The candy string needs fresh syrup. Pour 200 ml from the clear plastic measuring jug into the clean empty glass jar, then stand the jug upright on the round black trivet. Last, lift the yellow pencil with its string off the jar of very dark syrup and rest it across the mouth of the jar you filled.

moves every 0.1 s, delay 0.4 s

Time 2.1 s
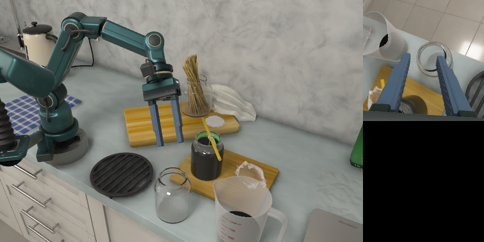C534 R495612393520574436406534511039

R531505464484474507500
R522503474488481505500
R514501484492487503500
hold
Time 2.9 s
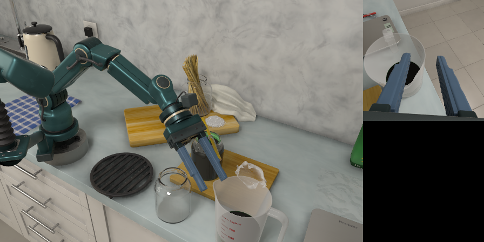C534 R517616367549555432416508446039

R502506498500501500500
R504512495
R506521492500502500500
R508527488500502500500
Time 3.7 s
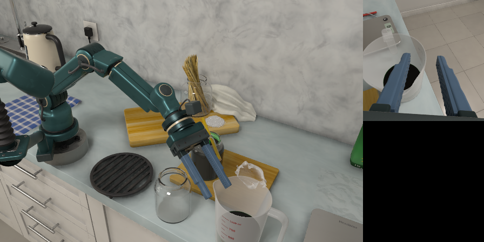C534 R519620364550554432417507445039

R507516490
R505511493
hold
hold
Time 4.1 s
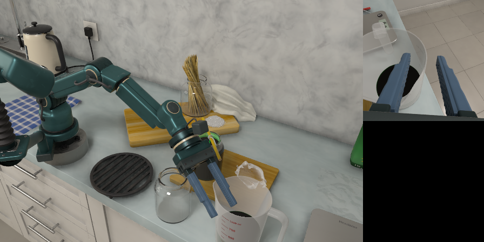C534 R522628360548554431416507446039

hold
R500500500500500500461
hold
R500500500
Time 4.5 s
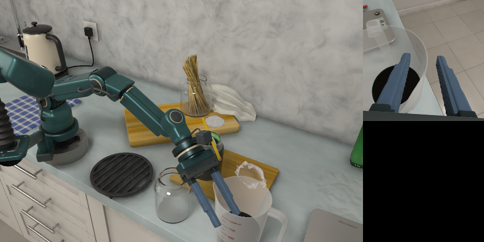C534 R524632358548554431416507446039

hold
hold
R500496499
R500491499
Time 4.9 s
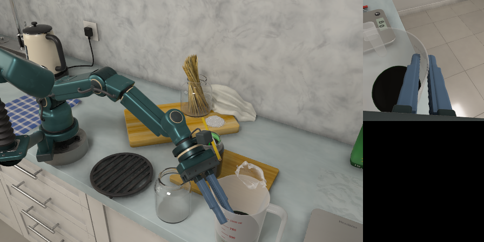C534 R524632358548554431416507446010

R501482499
R502474500
R501475501
R501480501
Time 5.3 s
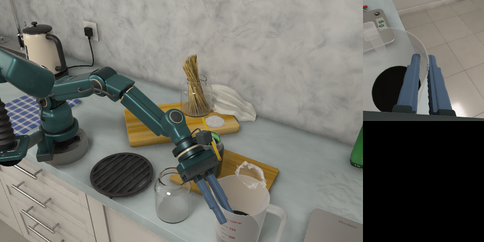C534 R524632357548555431416507447010

R501486501
hold
hold
hold
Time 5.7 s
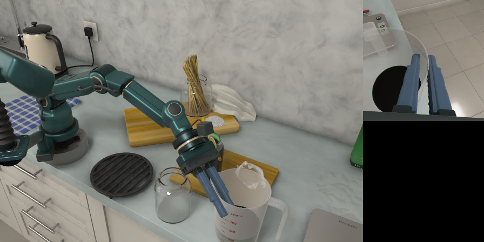C534 R524625357548555431416506446010

hold
R500499500501500498500
hold
hold
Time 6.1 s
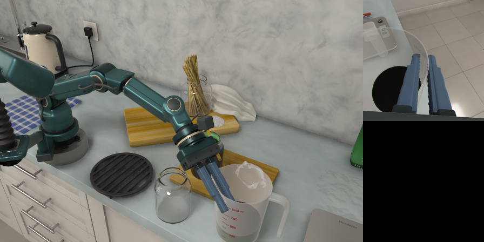C534 R524623358548554431416506446010

hold
hold
hold
hold
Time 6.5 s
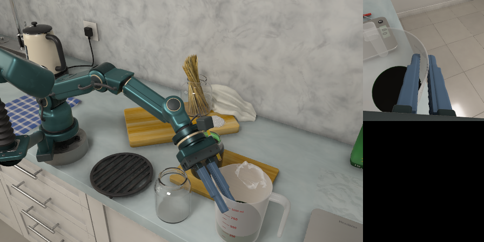C534 R524623358548554431416507446010

hold
R501498499
hold
hold
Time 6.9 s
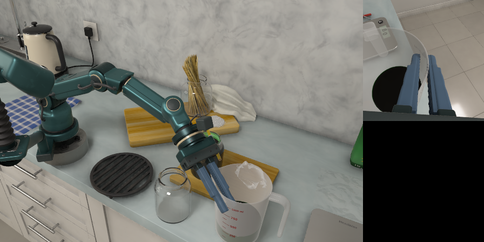C534 R524623358548554431416507446010

hold
hold
hold
R498495502501501500500
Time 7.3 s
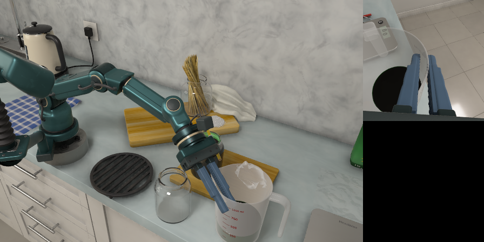C534 R524623357548554431416507446010

R494489505501503500500
R488478510501506500500
R481468514501508500500
R474458519501511499500
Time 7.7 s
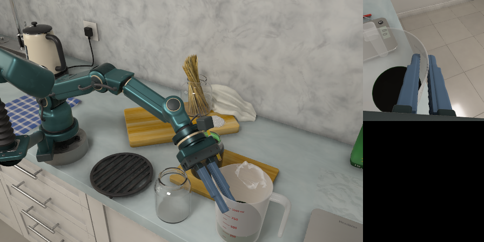C534 R524623357548554431416507446010

R468451524501513499500
R463447529500514499500
R460448534500515499500
R458453539500516499500
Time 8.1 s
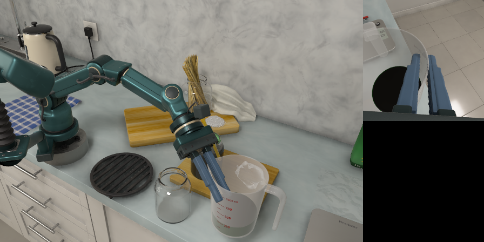C534 R520617360544555429413506451010

R457460545500516499500
R459469552501516499500
R461478558501516499500
R463487563502515500500
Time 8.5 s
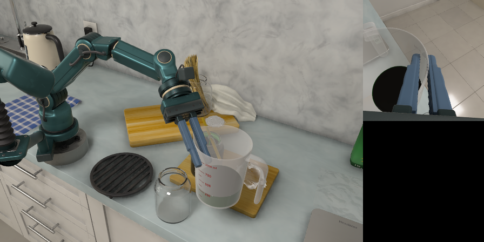C534 R509601369533556424407507464010

R465494565501514500500
R467499567501513500500
R468503567501512499500
R469506567501511499500
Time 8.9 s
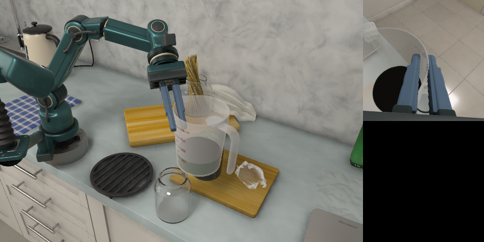C534 R497592385520556420402507480010

R470510567501510499500
R470513567500509500500
R470516567500507500500
R470519566500506500500
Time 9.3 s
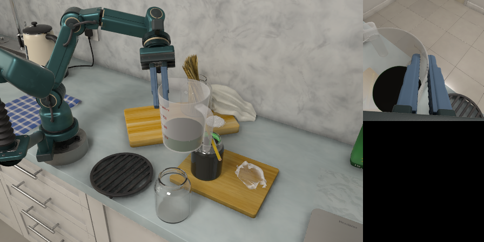C534 R487592406509557419400506493010

R470520564500505500500
R469523562
R469525560
R469526556
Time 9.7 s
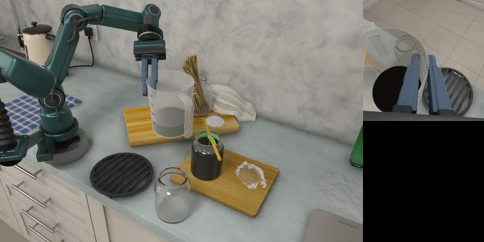C534 R478596427502558419400506502010

R471527551
R473528544
R476529538
R480529530
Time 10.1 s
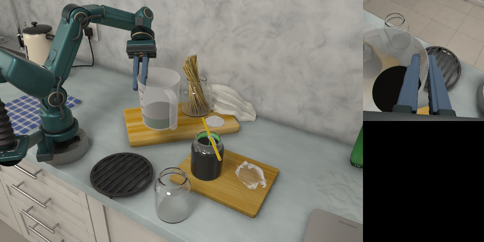C534 R469603446499558419400506505010

R485528523500500499500
R490526516
R493524510
R496520505
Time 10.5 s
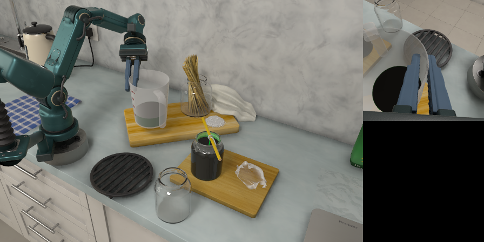C534 R461612460499558419400506505010

R498517502
R500512501
R500508501
hold
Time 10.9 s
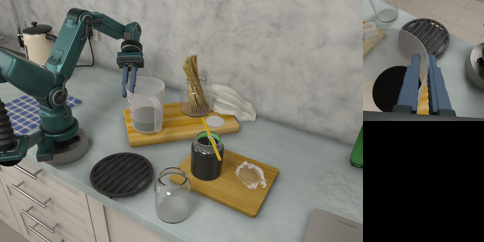C534 R457620465499558419400506505010

hold
hold
R501501500
hold
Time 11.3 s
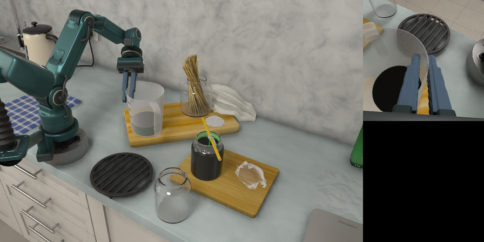C534 R457624465499558418400506505010

hold
R506497497503497500500
R514493493506493503514
R526485487512487505500
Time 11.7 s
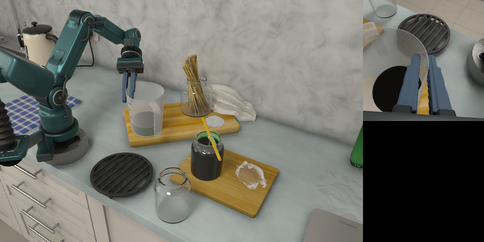C534 R457624465499558418400506505010

R536478482517480506529
R543475478520475507500
R543476477521472506507
R538483481520472506500
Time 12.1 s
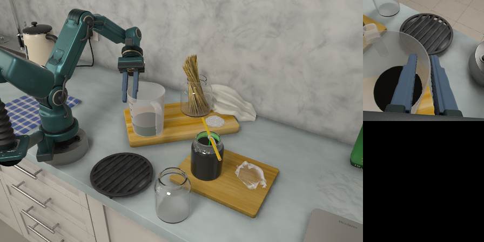C534 R459623464501560420400505502024

R530492487518473505500
R521500494514478504500
R513504498510484503500
hold
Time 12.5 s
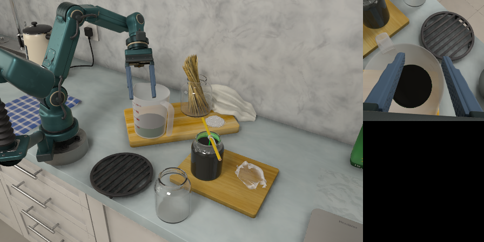C534 R472617457514577437403499477055

hold
hold
hold
hold
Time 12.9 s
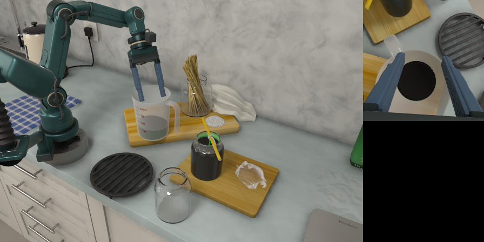C534 R478616455523586454410500456055

hold
hold
R500501500
hold
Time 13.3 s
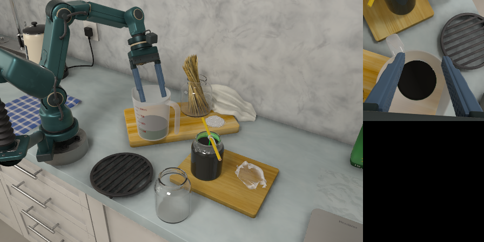C534 R479616455523587456411500454055

R499501501
hold
hold
R500500500500500501500
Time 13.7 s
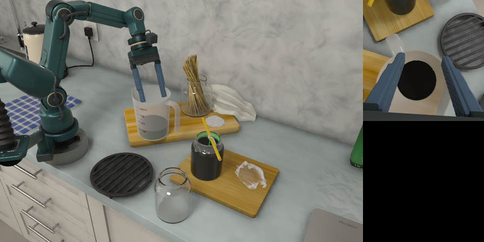C534 R479617455523587456411500454055

hold
hold
R500496500
R501491500500499500500
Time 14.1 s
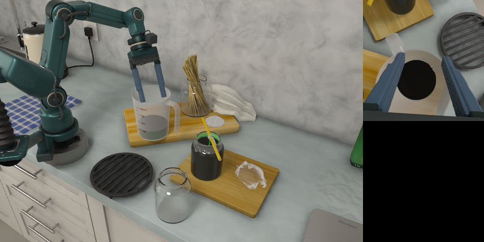C534 R479617455523587456411500454055

R507486501500491500500
R513485502500482500500
R520489503500474500500
R524495503500470499500
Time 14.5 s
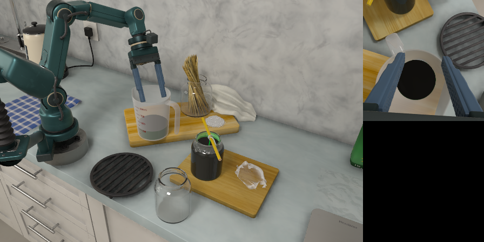C534 R479616455523587456411500454055

R528503503500467499500
R530511502500468499500
R528523499500475500500
R525533496500484500500
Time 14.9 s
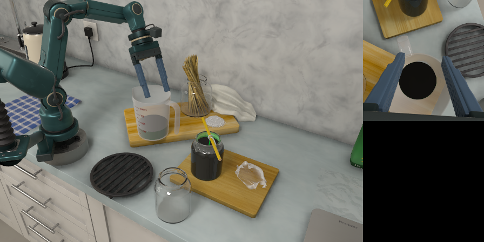C534 R483612456530587461421500439055

R520539494
R517540493500496500500
R514536493
R511530493
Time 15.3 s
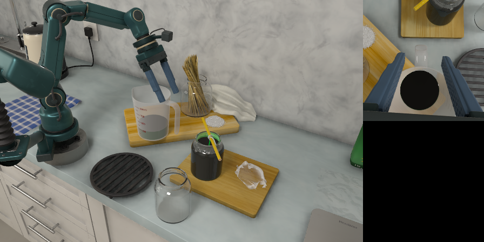C534 R491616456541587472444500417055

R508522495
R506515497500500499460
R503508498500500499460
R501504499500500500463
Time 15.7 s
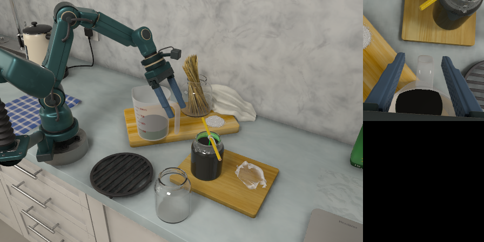C534 R497628454542587474448500415055

hold
R500501499
R500498500
R500492500
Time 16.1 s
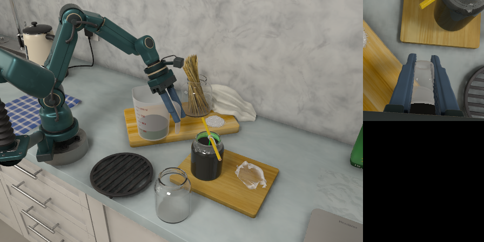C534 R499633453543587474448500415021

R500484500
R499477500
R499477500
R499481500
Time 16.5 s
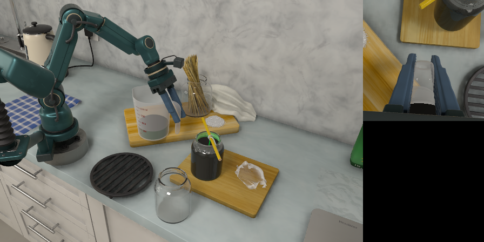C534 R499633453543587474448500415022

R499487501
hold
hold
hold
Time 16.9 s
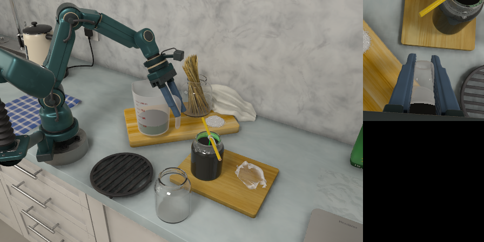C534 R499627453543586474448500415022

hold
R499497494501502501500
R498493487500505501500
R497487473500511500500
